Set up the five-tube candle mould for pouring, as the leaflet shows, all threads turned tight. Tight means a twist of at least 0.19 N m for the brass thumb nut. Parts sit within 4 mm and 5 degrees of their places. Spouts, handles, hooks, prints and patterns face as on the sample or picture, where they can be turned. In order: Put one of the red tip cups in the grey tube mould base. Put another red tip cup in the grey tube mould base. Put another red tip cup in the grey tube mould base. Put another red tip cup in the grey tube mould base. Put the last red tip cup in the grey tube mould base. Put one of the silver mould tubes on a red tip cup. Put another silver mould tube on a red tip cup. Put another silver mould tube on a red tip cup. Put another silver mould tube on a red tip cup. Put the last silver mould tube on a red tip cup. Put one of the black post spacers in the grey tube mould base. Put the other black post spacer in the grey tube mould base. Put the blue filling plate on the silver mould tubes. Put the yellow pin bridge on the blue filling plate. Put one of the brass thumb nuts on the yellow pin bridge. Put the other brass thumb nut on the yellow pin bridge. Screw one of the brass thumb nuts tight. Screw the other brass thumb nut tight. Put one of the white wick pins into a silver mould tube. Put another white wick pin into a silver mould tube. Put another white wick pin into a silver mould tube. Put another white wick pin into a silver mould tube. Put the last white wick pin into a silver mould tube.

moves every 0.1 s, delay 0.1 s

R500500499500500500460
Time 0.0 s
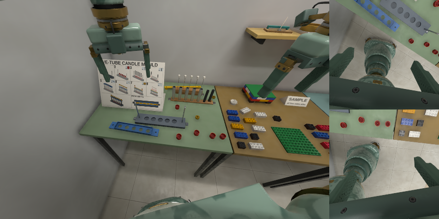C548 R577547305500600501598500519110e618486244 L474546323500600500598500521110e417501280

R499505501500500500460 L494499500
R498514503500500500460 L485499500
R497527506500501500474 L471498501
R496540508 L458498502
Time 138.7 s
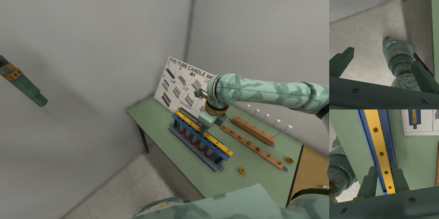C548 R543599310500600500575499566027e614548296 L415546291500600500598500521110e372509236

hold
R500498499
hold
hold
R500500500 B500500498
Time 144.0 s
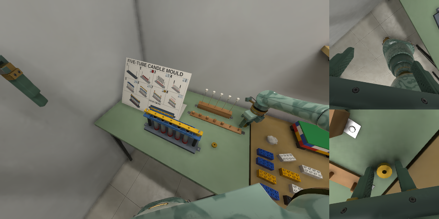C548 R624643344500600500596500529041e625557279 L415546291500600500598500521110e372509236

R500499499500500500475
hold
hold
hold
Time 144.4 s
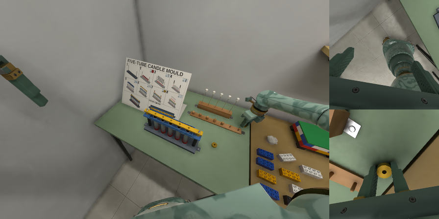C548 R624643344500600500596500529026e625557279 L415546291500600500598500521110e372509236

R500498500
R500490500
R497480500
R487469500
R476464500
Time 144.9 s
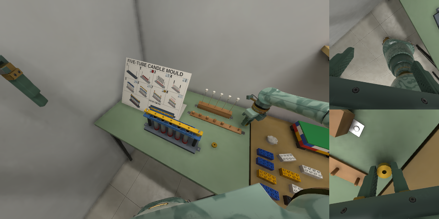C548 R622635344500600500596500529026e627554277 L415546291500600500598500521110e372509236

R462469500e502487501
R451479500
R445484501500500500500
R444485500
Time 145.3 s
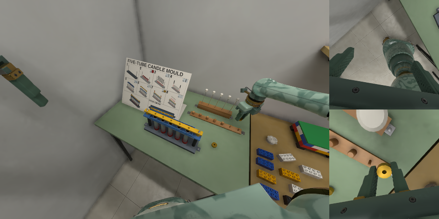C548 R603625344500600500596500529026e627551279 L415546292500600500598500521110e372509236

R445485500
R445485500
R445486500
R445486500
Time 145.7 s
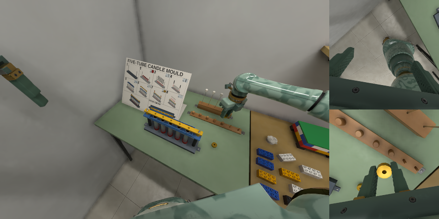C548 R582619344500600500596500528026e623552284 L415546291500600500598500521110e372509236

R445485500
R445485500501500500500
R446485500
R446485500
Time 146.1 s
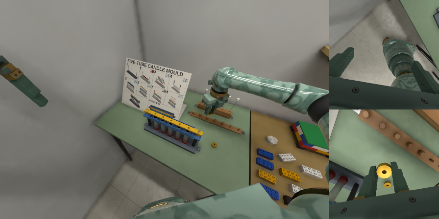C548 R558613344500600500596500528026e613553295 L415546291500600500598500521110e372509236

R445485500
R445486500
R445485500
R445485499
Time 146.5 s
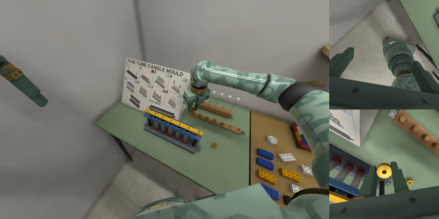C548 R535607344500600500596500528026e599552306 L415546291500600500598500521110e372509236

R446485499
R446485500501500500500
R445485500
R445486500
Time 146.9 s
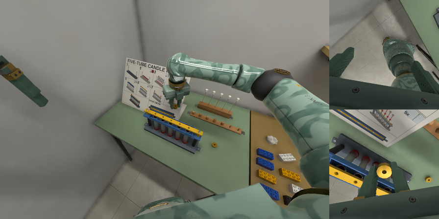C548 R511601345501600500596500528026e580548315 L415546291500600500598500521110e372509236

R446488499
R447489499
R453492499
R461496500
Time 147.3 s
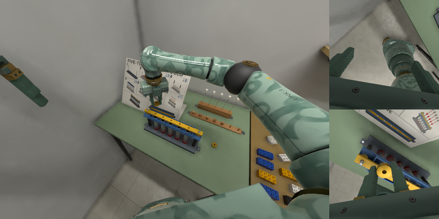C548 R486596344501600499596499528026e552543317 L415546291500600500598500521110e372509236

R472499500
R482500500
R492500500
hold
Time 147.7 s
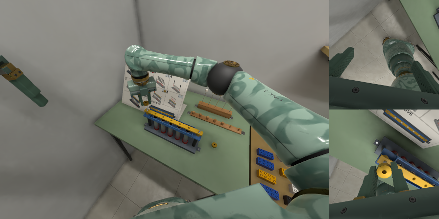C548 R477596344500600500596500528026e544543316 L415546291500600500598500521110e372509236

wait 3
R501499500
hold
R501499500
hold
hold
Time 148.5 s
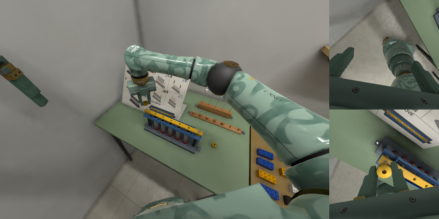C548 R477596345500600500596500528026e543543316 L415546291500600500598500521110e372509236

R502506497
R503512495
R503514496
R502511497
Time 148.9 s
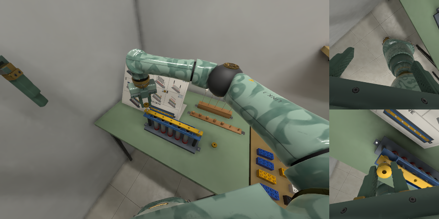C548 R478599344500600500596500528026e544545316 L415546291500600500598500521110e372509236

R501509498
R500508499
R500508499
R500507500
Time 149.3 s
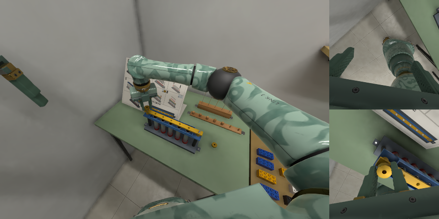C548 R478604343500600500596500528026e545548316 L415546291500600500598500521110e372509236

hold
R500501500
hold
hold
R500500500
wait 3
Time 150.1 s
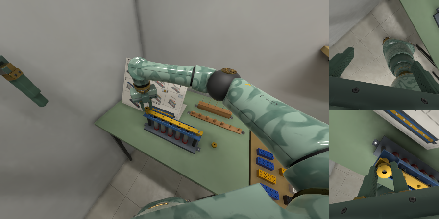C548 R478605343500600500596500528026e545548316 L415546292500600500598500521110e372509236

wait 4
R500500500500500500510
R500500500500500500509
hold
R500494499
R500485499
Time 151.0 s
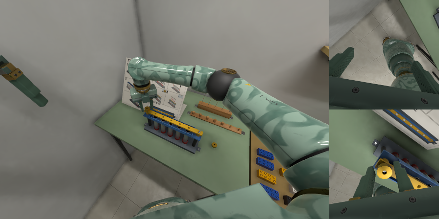C548 R478605343500600499596500528036e545548316 L415546291500600500598500521110e372509236

R508477498
R520472496500500500506
R534479493
R546495491500500500500
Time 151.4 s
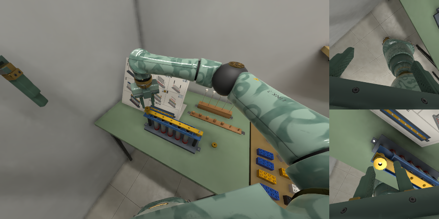C548 R482596342500600500596500528042e550543317 L415546291500600500598500521110e372509236

R553507489
R554511489
R554511489
R554511488
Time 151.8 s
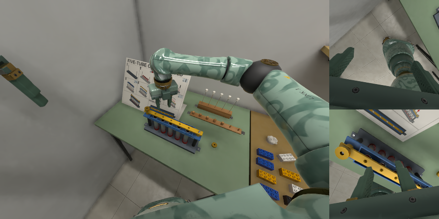C548 R505597338500600501596500529042e577543316 L415546291500600500598500521110e372509236

R554511488e551510483
R554511489
R554511489
R554512488
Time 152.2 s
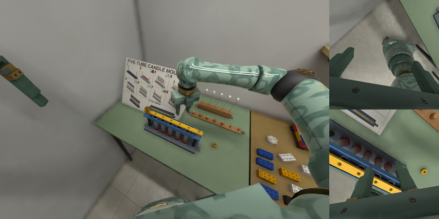C548 R525601333500600501596500528042e594547310 L415546292500600500598500521110e372509236

R553514487
R551516486499500500500
R547521484
R543528481
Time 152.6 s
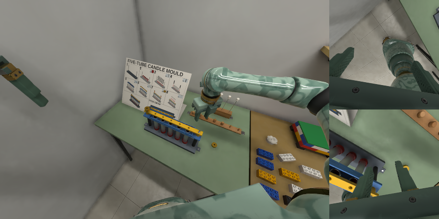C548 R550608327499600501596500529042e616549293 L415546292500600500598500521110e372509236

R536534478
R528538477
R520538478
R513534480
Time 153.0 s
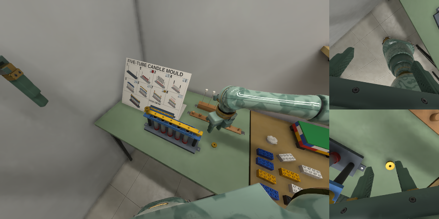C548 R563621320500600501596500529042e624551283 L415546292500600500598500521110e372509236

R508525485
R505517490
R503509494
hold
